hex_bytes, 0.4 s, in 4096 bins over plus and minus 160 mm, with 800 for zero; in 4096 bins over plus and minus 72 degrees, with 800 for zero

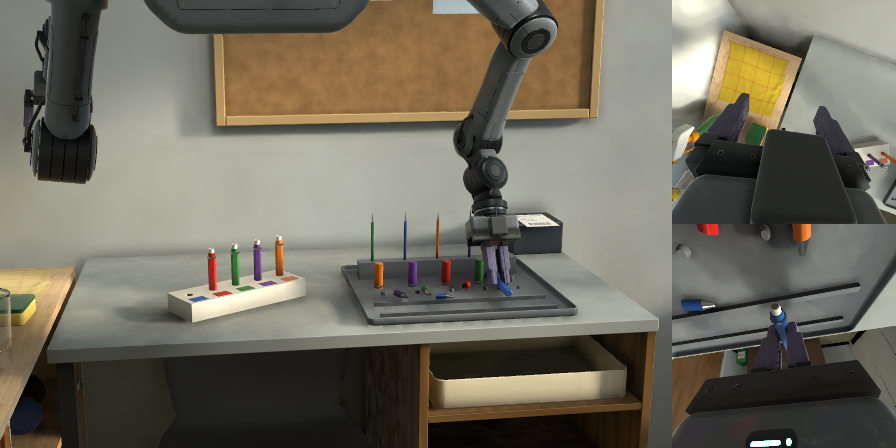R 310 527 1774, 8 88 -47, 99 0 15, 14. L -547 253 1869, -24 90 37, 94 12 30, 94. Base. Camera 579, 0 23 97, 100 0 0

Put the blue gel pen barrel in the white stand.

6995B74BD7B294272CE7B800800800800800800000800800800
